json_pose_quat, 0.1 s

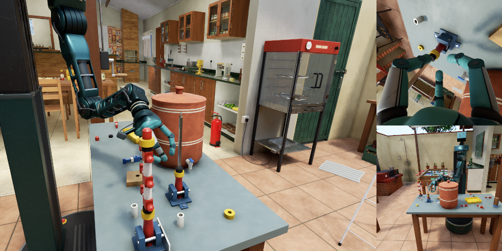R 332 -444 148, 38 -40 -84, 33 90 -28, 39, tips 0 -28 152, 24 14 152, -24 14 153. Base. Camera 127 -1066 456, 40 87 -30, 91 -41 4
{"arm": {"position": [0.332, -0.444, 0.148], "rotation": [0.223, 0.134, 0.949, -0.178], "gripper": 0.039, "thumb": [0.000, -0.028, 0.152], "index": [0.024, 0.014, 0.152], "middle": [-0.024, 0.014, 0.153]}, "base": [0.000, 0.000, 0.000]}

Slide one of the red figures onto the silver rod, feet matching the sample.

{"arm": {"position": [0.332, -0.444, 0.155], "thumb": [0.000, -0.028, 0.153], "index": [0.024, 0.014, 0.153], "middle": [-0.024, 0.013, 0.153]}}
